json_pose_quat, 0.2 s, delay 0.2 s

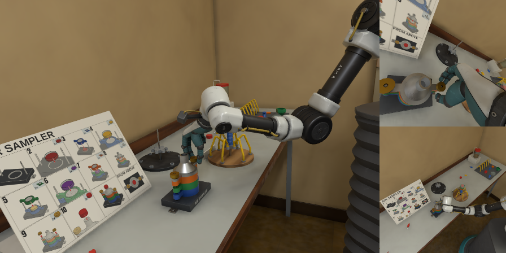R 483 -418 110, 0 0 -100, 20 -98 0, 32, tips 14 23 124, 24 70 125, 6 70 125, -10 40 62, -22 39 57. Base. Camera 796 371 461, -35 -90 -28, -92 38 -7
{"arm": {"position": [0.483, -0.418, 0.110], "rotation": [0.001, -0.995, -0.103, 0.002], "gripper": 0.032, "thumb": [0.014, 0.023, 0.124], "index": [0.024, 0.070, 0.125], "middle": [0.006, 0.070, 0.125], "ring": [-0.010, 0.040, 0.062], "little": [-0.022, 0.039, 0.057]}, "base": [0.000, 0.000, 0.000]}

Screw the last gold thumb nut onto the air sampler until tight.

{"arm": {"position": [0.483, -0.421, 0.111], "rotation": [-0.001, -0.840, -0.543, 0.000], "thumb": [0.014, 0.024, 0.124], "middle": [0.006, 0.071, 0.125], "ring": [-0.010, 0.040, 0.065], "little": [-0.021, 0.039, 0.059]}}
